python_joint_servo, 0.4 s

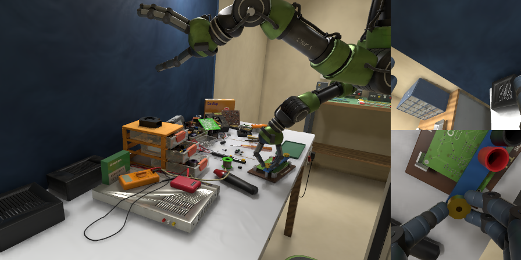R joints -48 -8 76 -29 -35 -135, 344 23 66, 0 0 -100, -93 -37 0, 15, tips 0 -15 144, 12 18 146, -12 16 146. L joints 35 -6 124 32 -75 7, 561 444 495, 93 35 -9, 12 -54 -83, 126, tips 0 75 145, 12 -74 147, -12 -74 147. Torso joints 833. Base. Camera 170 945 475, 45 -84 -30, -87 -49 3
right.servo_j([-0.834, -0.132, 1.332, -0.510, -0.616, -2.351])
right.gripper.move(0.015)
right.move_thumb(0.000, -0.015, 0.144)
right.move_index(0.012, 0.018, 0.146)
right.move_middle(-0.012, 0.016, 0.146)
left.servo_j([0.605, -0.104, 2.157, 0.562, -1.307, 0.118])
left.gripper.move(0.126)
left.move_thumb(0.000, 0.075, 0.145)
left.move_index(0.012, -0.074, 0.147)
left.move_middle(-0.012, -0.074, 0.147)
torso.move(0.833)
base.move(0.000, 0.000, 0.000)

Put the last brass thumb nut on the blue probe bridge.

right.servo_j([-0.832, -0.122, 1.301, -0.524, -0.597, -2.336])
right.gripper.move(0.000)
right.move_thumb(0.000, -0.004, 0.140)
right.move_index(0.012, 0.007, 0.142)
right.move_middle(-0.012, 0.007, 0.142)
left.servo_j([0.604, -0.103, 2.155, 0.562, -1.305, 0.118])
